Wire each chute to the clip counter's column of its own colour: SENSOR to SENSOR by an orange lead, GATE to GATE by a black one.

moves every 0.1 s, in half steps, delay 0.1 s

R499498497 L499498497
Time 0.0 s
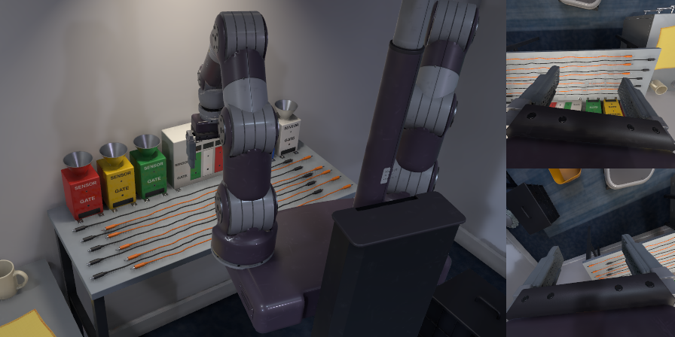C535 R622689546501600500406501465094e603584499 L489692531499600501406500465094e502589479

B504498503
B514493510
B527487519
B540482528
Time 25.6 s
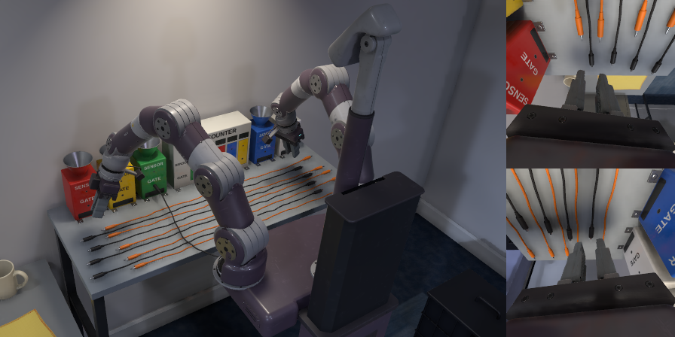C535 R559755646527593526430500572020e566656583 L405755549465593486537499407021e470659522

R534546526504530495500 L473550488499470506500
R518538513504522495500 L486540492500480504500
R509520504 L495520496
L501504498499498502500
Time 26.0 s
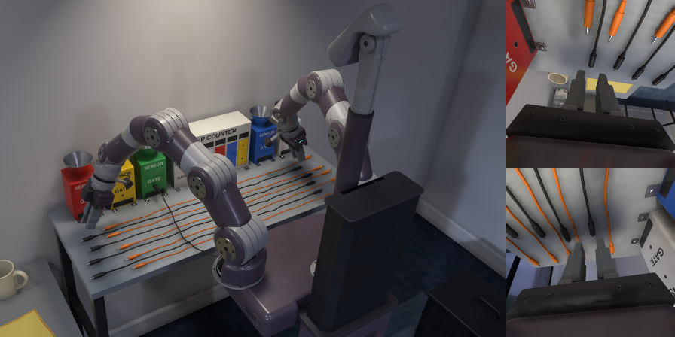C535 R565764651534591522445501584020e566664591 L400764547466592478554500416021e463668526

hold
hold
R498522504500502500500 L501522498
R498544505500504500500 L501546498
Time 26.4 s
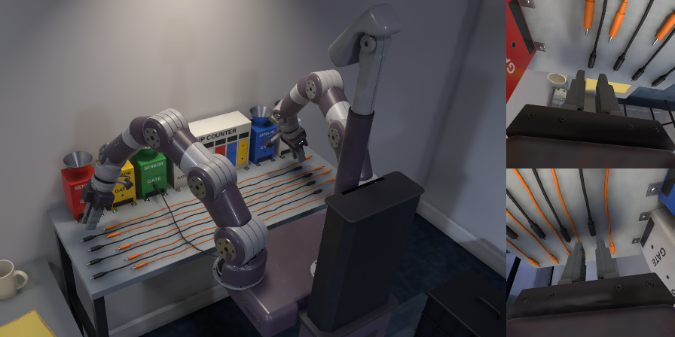C535 R565764651534591522445500584020e566665592 L400764547466591478554500416021e463668526

R498548504 L501550498
R499538502 L501538498
R501528498 L502526496
R502520496 L501518498
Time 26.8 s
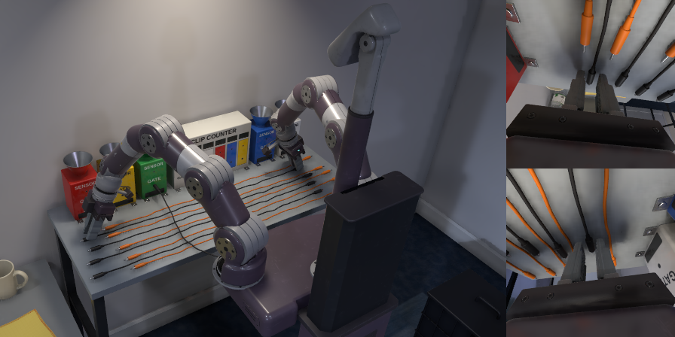C535 R564774652535591521447501585020e564671596 L400774547466591477554499416021e460674528

R501510498 L503510499
hold
hold
R501504498500500500480 L503502499500500500479
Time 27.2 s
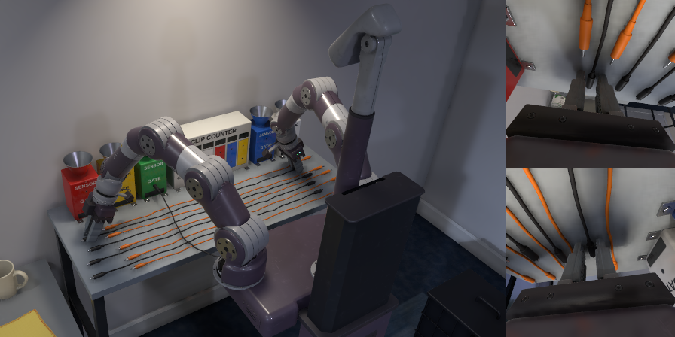C535 R564775652535591522447500585020e563673597 L400776547465591478554500416021e459675529

hold
hold
R503502497
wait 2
R506474492499498502500 L508472493
